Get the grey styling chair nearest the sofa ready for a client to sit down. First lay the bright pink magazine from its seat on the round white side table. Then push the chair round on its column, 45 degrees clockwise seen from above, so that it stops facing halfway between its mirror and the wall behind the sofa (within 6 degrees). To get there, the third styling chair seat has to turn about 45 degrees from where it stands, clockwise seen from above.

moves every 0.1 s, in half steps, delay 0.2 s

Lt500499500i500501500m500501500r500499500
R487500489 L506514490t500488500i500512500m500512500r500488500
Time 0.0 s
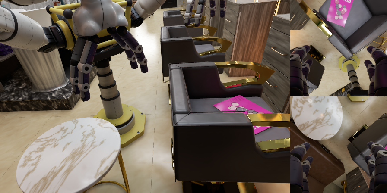C533 R466565385500600500575500567201t529383735i529616735m471616735r471384735e352501410 L575546501500600500426500433202t529617735i529383735m471383735r471617735e571482617

R468500472 L515534472500502500500t500492503i500512504m500512504r500487504
R450502457 L525558452500506500500t500497500i500503500m500503500r500497500
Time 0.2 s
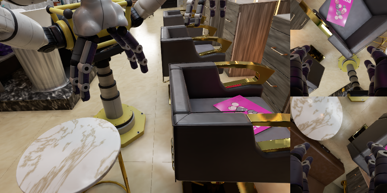C533 R466565385500600500575500567201t529383735i529616735m471616735r471384735e352501410 L575546501500600500426500433202t529616735i529385735m471385735r471616735e571482617

R444502450 L530570439500508500500t500500499i500502499m500502499r500498499
R447500454 L535578434500508500500t500501498i500499498m500499498r500501498e505536438
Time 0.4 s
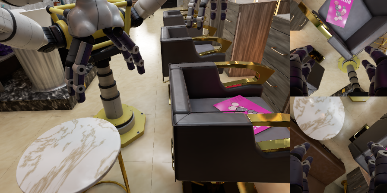C533 R462565382500600500574500567201t529383735i529616735m471616735r471384735e350502410 L577551497500600500425500434189t529608736i529393737m471393737r471606737e572483615

R455500461 L535580432499508497500t500498499i500502499m500502499r500498499e501536438
R472500474 L535580434499510497500t500494502i500508502m500508502r500492502e502542441
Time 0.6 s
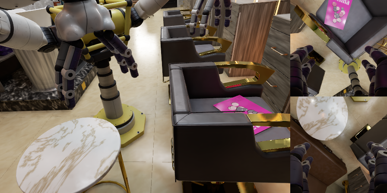C533 R456565377500600500574500567201t529383735i529616735m471616735r471384735e346503409 L580558490499600501423500437189t529608735i529394735m471394735r471606735e573487609

L536584435497510497500t500481504i500527505m500527505r500473505e504546441
L538584436497512497500t500494501i500508502m500508502r500492502e502546445
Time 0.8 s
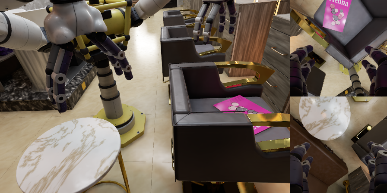C533 R452565373501600501574499567201t529383735i529616735m471616735r471384735e342505408 L584567484499600501421500439187t529607735i529395735m471395735r471605735e573491601

L537584439497512497500t500488501i500517502m500517502r500483502e502550447
L538586442497512497500t500510497i500484496m500484496r500517496e500552451
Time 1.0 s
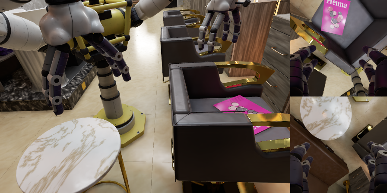C533 R451565372501600501574499567201t529383735i529616735m471616735r471384735e341505408 L588575477499600502418500442160t529596738i529410739m471410738r471590738e574496594

L539590444495512496500i500484496m500484496r500516496e501554453
L541594451495510496500e502554458
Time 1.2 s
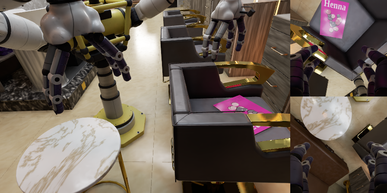C533 R451565372500600500575500567201t529383735i529616735m471616735r471384735e341505408 L592584471498600502416499446154t529593737i529414739m471413739r471586739e573502587

L540596458495510496500
L540598469497510497500t500501500
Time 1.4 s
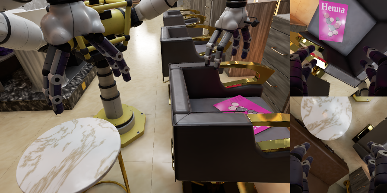C533 R451565372500600500575500567201t529383735i529616735m471616735r471384735e341505408 L595591467498600502414499449175t529602735i529401736m471401736r471599736e573508581

L542602480497510497500
L542604491497508497500
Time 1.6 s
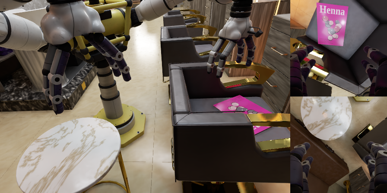C533 R451565372500600500575500567201t529383735i529616735m471616735r471384735e341505408 L600603462498600501412499453183t529605735i529396735m471396735r471604735e573515576

L540604501495506496500
L537604510496504494500
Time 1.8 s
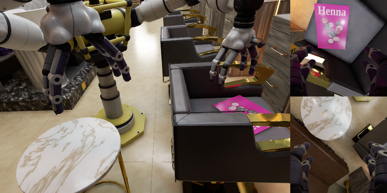C533 R451565372500600500575500567201t529383735i529616735m471616735r471384735e341505408 L604614460498600502410499457184t529605735i529395735m471395735r471604735e574522573

L535604520497502497500e523536518
L530598522e522536520
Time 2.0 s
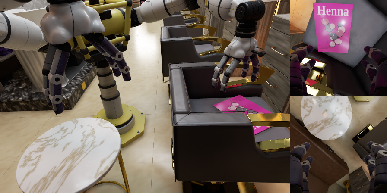C533 R451565372500600500575500567201t529383735i529616735m471616735r471384735e341505408 L608625460498600501409499458184t529605735i529395735m471395735r471604735e575528572

L525588523e522532521
L518578520e520534521
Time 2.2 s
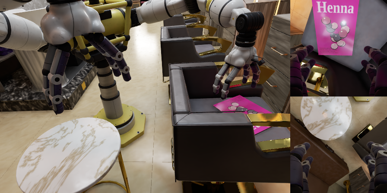C533 R451565372500600500575500567201t529383735i529616735m471616735r471384735e341505408 L611636463499600501409499459184t529605735i529395735m471395735r471604735e577533573

Re499498502 L510560513e514526514
L503540508
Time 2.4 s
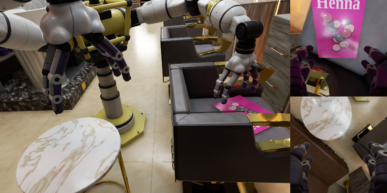C533 R451565372500600500575500567201t529383735i529616735m471616735r471384735e341505408 L614645465499600501409499459184t529605735i529395735m471395735r471604735e579537574

L502516501
hold
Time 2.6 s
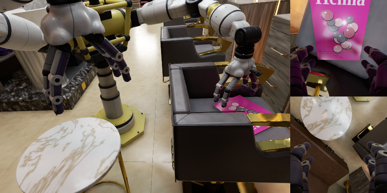C533 R451565372500600500575500567201t529383735i529616735m471616735r471384735e341505408 L615651466499600501409499459184t529605735i529395735m471395735r471604735e580541575

hold
L500502500
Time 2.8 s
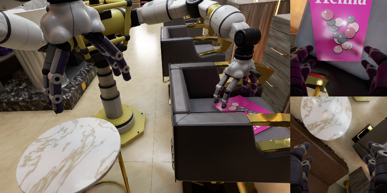C533 R451565372500600500575500567201t529383735i529616735m471616735r471384735e341504408 L615652466500600500409500459184t529605735i529395735m471395735r471604735e581541576

L499508497
L498518495501502498500
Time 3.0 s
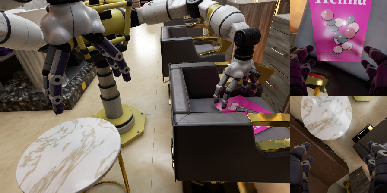C533 R451565372500600500575500567201t529383735i529616735m471616735r471384735e341504408 L615652466500600500409500459184t529605735i529395735m471395735r471604735e581541576

L498526495
L499524497
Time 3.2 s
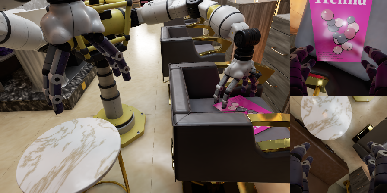C533 R451565372500600500575500567201t529383735i529616735m471616735r471384735e341504408 L615653466500600500409500459184t529605735i529395735m471395735r471604735e581541576

L500520500
L501518498
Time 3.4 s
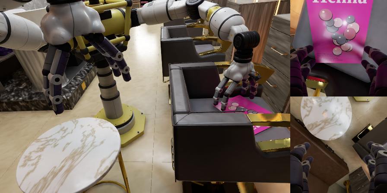C533 R451565372500600500575500567201t529383735i529616735m471616735r471384735e341504408 L614655465500600501408501460184t529605735i529395735m471395735r471604735e580543574

L501514498
L500510500
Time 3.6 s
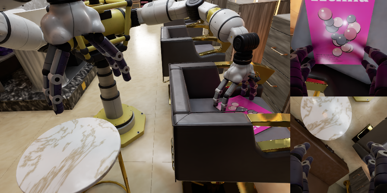C533 R451565372500600500575500567201t529383735i529616735m471616735r471384735e341504408 L614658465500600501408501460184t529605735i529395735m471395735r471604735e580544574

hold
hold
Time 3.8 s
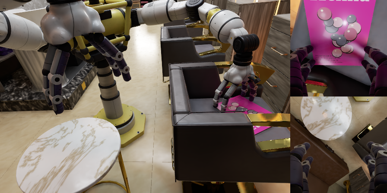C533 R451565372500600500575500567201t529383735i529616735m471616735r471384735e341504408 L614659465500600500408500460184t529605735i529395735m471395735r471605735e580545574

hold
Lt500494500i500505500m500505500r500495500
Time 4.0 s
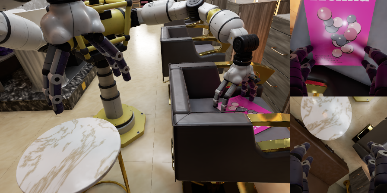C533 R451565372500600500575500567201t529383735i529616735m471616735r471384735e341504408 L614659465500600500408500460184t529605735i529395735m471395735r471605735e580545574

hold
Li500505500m500505500r500495500
Li500505500m500505500r500494500
Lt500498500i500505500m500506500r500494500
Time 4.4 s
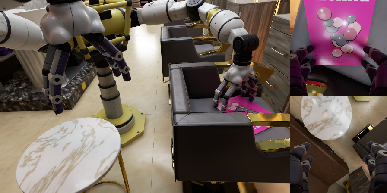C533 R451565372500600500575500567201t529383735i529616735m471616735r471384735e341504408 L614659465500600500408500460177t529601735i529399734m471399734r471602734e580545574

Lt500502500i500506500m500506500r500494500
Lt500496501i500508502m500509502r500491502
Lt500483503i500527504m500527504r500472504
Lt500469503i500545502m500545502r500453502
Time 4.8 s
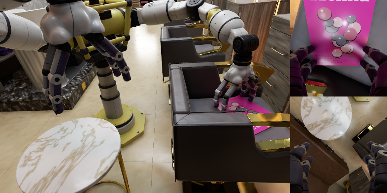C533 R451565372500600500575500567201t529383735i529616735m471616735r471384735e341504408 L614659465500600500408500460174t529601734i529401734m471401734r471599734e580545574

Lt500467502i500552501m500552501r500445501
hold
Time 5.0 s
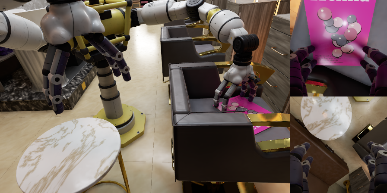C533 R451565372500600500575500567201t529383735i529616735m471616735r471384735e341504408 L615659465500600500408500460170t529598735i529403735m471403735r471599734e580545574

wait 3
Le506520507
Le509530510
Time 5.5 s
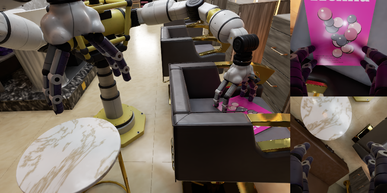C533 R451565372500600500575500567201t529383735i529616735m471616735r471384735e341504408 L615659465500600500408500460169t529598735i529403735m471403735r471599734e580545574

L500506500e509538510
Le507538509
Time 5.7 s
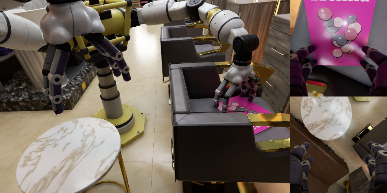C533 R451565372500600500575500567201t529383735i529616735m471616735r471384735e341504408 L614659465500600500408500460169t529598735i529403735m471403735r471599734e581546575

Le506534507
Rt500512500i500488500m500488500r500512500 L500494500e505524509
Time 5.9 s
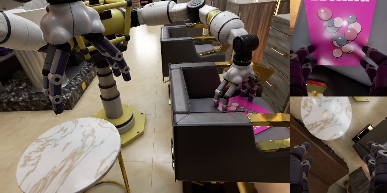C533 R451565372500600500575500567201t529383735i529616735m471616735r471384735e341504408 L614659465501600500408500460169t529598735i529403735m471403735r471599734e582550576

Rt500507503i500489504m500489504r500511504 L497474497
Rt500502500i500498500m500498500r500502500 L493444491
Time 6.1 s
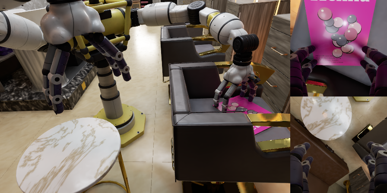C533 R451565372500600500575500567201t529383735i529616735m471616735r471384735e341504408 L614659465501600500408500460169t529598735i529403735m471403735r471600734e582553576

Rt500500499i500499499m500499499r500501499 L483418483
Rt500505498i500501498m500501498r500499498 L471404480
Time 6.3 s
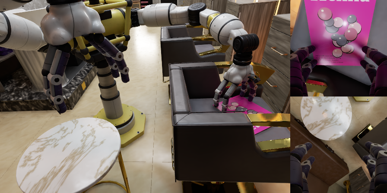C533 R451565372500600500575500567190t529392736i529607736m471607736r471393736e341505408 L614657465500600500409500460169t529598735i529403735m471403735r471599734e583554577

Rt500503499i500499499m500499499r500501499 L457404479
Rt500502501i500496501m500496501r500504501 L447400481500502500500
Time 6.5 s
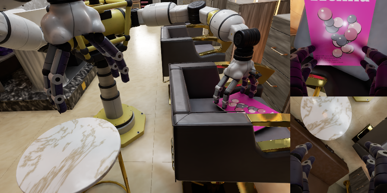C533 R451565372500600500575500567192t529390736i529608736m471608736r471392736e341504408 L613649463500600500409500460169t529598735i529403735m471403735r471599734e582551576

Rt500514503i500477504m500477504r500523504 L441400487500504500500
Rt500501499i500498499m500498499r500502499 L438400493500506500500
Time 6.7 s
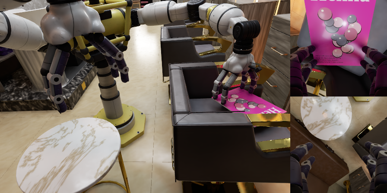C533 R451565372500600500575500567187t529394735i529608735m471608735r471392735e341504408 L609639461500600500409501459169t529598735i529403735m471403735r471599734e581546575

Rt500509501i500488502m500488502r500512502 L434400500499510502500e494440510
Rt500493498i500511497m500511497r500489497 L429404504499514502500
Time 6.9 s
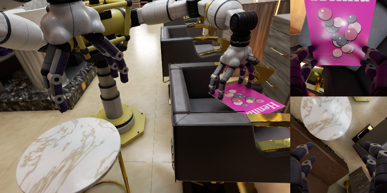C533 R451565372500600500575500567177t529398736i529600737m471600737r471400737e341504408 L603629460501600501408501461169t529598735i529403735m471403735r471599734e580540575

L428410508499516502500
R489502506500494500500 L421418505499516502500e489442511
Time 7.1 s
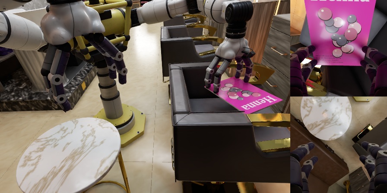C533 R451565372500600500575500567171t529400736i529597737m471597737r471403737e341504408 L596619459501600500407501463169t529598735i529403735m471403735r471600734e579534576

R471504519500484500500 L412424504501518503500e484444507
R455504527500474500500 L402432502501518503500e483454500
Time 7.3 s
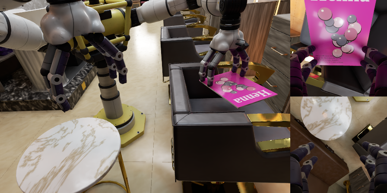C533 R451565372500600500575500567178t529397735i529601736m471601736r471399736e341504408 L589610460502600500405502469169t529598735i529403735m471403735r471599734e579528578

R451504532500468500500 L397444500501520503500e483468493
R451508532502464501500 L392458496501522503500e481474488
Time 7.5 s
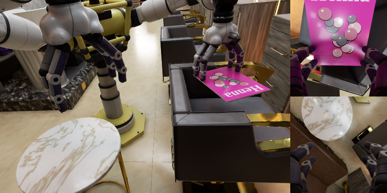C533 R448565374500600500571500570183t529396735i529604735m471604735r471396735e338505408 L580602461502600500403502474169t529598735i529403735m471403735r471599734e578522579

R452508529502462501500 L389466493500522504500e479476483
R456504526502462501500 L388474490500522504500
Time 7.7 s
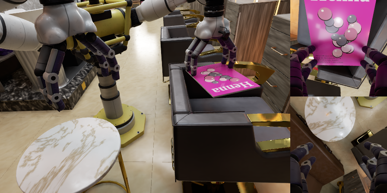C533 R443566377500600499562501578183t529395734i529604735m471604735r471396735e332506408 L570596461502600500402502481169t529598735i529403735m471403735r471599734e576518578

R459504527504462501500 L387482488501522503500
R460506525504462501500 L385488487501524503500
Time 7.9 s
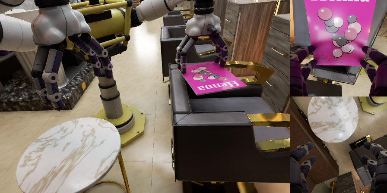C533 R438567380500600499551501586183t529395734i529604735m471604735r471396735e326508408 L558593460502600500401502489169t529598735i529403735m471403735r471599734e574515577

R461508523504462501500 L384494484499524502500
R463506524502462501500 L384500484499524504500
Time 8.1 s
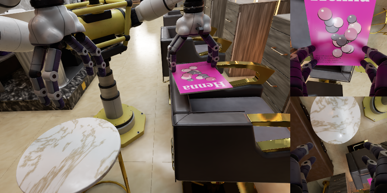C533 R434567383501600499538501593183t529395734i529604735m471604735r471396735e321509408 L547591459502600500400502497169t529598735i529403735m471403735r471599734e571514573

R465506523501464503500 L386506485499524504500e467494463
R463508522501462503500 L386510483499524504500
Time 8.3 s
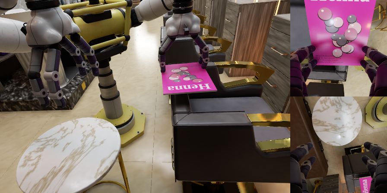C533 R430568385501600499524501597183t529395734i529604735m471604735r471396735e317512408 L535590457502600500400502506169t529598735i529403735m471403735r471599734e567513569

R466508521504464501500 L390514485499522502500
R465510523504462501500e468512505 L388522484499522504500
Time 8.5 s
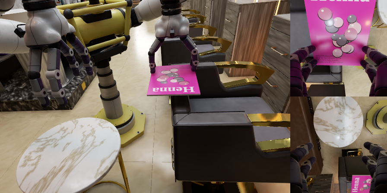C533 R427568387501600499513501599183t529395734i529604735m471604735r471396735e313513408 L526590456501600500401501513169t529598735i529403735m471403735r471599734e563512565

R466512521502462501500 L388526484499524504500
R468514522502464501500 L393528484499522504500
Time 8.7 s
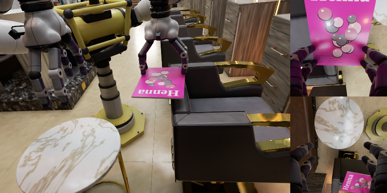C533 R423569390501600499496501600183t529395734i529604735m471604735r471396735e309515408 L511592454502600500403501523169t529598735i529403735m471403735r471599734e559512560

R468518522502464501500 L390534485497522501500
R469526520501462503500 L394544484497520501500e461534452
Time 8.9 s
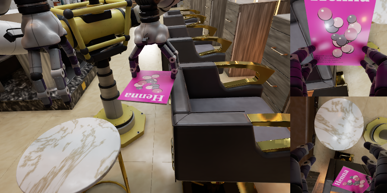C533 R420570392500600500485500599183t529395734i529604735m471604735r471396735e306517409 L502594452501600501404501529169t529598735i529403735m471403735r471599734e555513555

R473530519501462503500 L398550486497520503500e462536455
R478536517502462501500 L400554486499518504500
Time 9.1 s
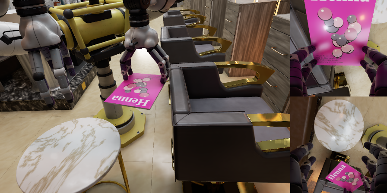C533 R416572394501600500468501595183t529395734i529604735m471604735r471396735e302519409 L488598450501600501408501539169t529598735i529403735m471403735r471600734e549515550

R482544512502464501500 L403558485499518504500
R486550509502464501500 L404564486497516503500
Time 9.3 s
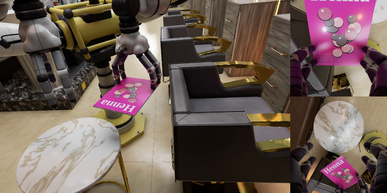C533 R413575396500600499455501589183t529395734i529604735m471604735r471396735e299521409 L478604448501600501411501545169t529598735i529403735m471403735r471600734e545519544

R490554509502464501500 L412566489497514503500
R494562510500464500500e485522500 L416572490497512503500
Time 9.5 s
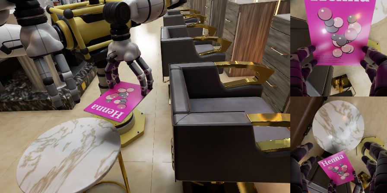C533 R411579398500600499443501582183t529395734i529604735m471604735r471396735e297524409 L467610447501600501414500551169t529598735i529403735m471403735r471600734e539522539

R497574507500464500500 L420580490497510503500
R502588507500474500500 L435584491
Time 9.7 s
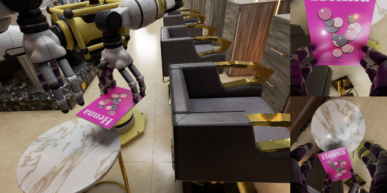C533 R410585399500600500432500573183t529395734i529604735m471604735r471396735e295527409 L458617446501600501417500555169t529598735i529403735m471403735r471599734e533526534

R503600508501488498500 L450578491495502502500
R505610510e491534496 L465570495
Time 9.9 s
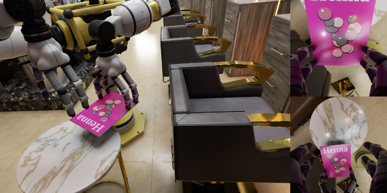C533 R409593400499600500422500563183t529395734i529604735m471604735r471396735e294530409 L449625445501600502419500559169t529598735i529403735m471403735r471599734e528531530

R506616511e495532496 L479558498
R510612513e498532495 L492538499
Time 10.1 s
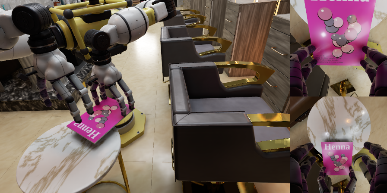C533 R410603400499600500419499558184t529395734i529604735m471604735r471396735e294533408 L444633444501600502420500559169t529598735i529403735m471403735r471600734e523535527

R509606514e502530494 L500518500
R509590514 L503502499
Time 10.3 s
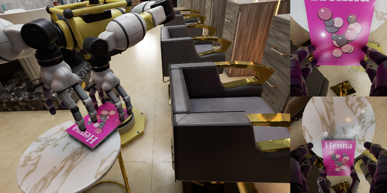C533 R410612401499600500419499558183t529395734i529605735m471605735r471396735e294536407 L441639443501600501420500560169t529598735i529403735m471403735r471599734e522539526

R509572514
R505548509
